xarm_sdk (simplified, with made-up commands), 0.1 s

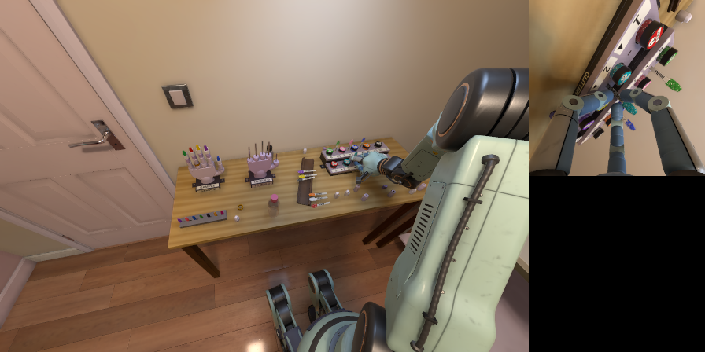R 484 -353 745, 80 -9 -60, 60 1 80, 12, tips 0 -14 147, 12 7 147, -12 7 146. Base. Camera 83 187 1301, 61 -19 -77, -30 -95 0
arm.set_servo_cartesian([483.9, -353.3, 745.1, 126.9, 3.3, 86.3])
arm.set_gripper_position(74)
arm.move_thumb(0.0, -14.5, 146.6)
arm.move_index(12.2, 6.9, 146.8)
arm.move_middle(-12.1, 7.2, 146.5)
base.move(0.0, 0.0, 0.0)

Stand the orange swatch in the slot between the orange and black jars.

arm.set_servo_cartesian([475.6, -350.8, 754.2, 127.2, 3.5, 86.8])
arm.set_gripper_position(75)
arm.move_thumb(0.0, -14.6, 146.8)
arm.move_index(12.2, 7.0, 147.0)
arm.move_middle(-12.1, 7.1, 146.9)
base.move(-0.1, -0.2, 0.0)
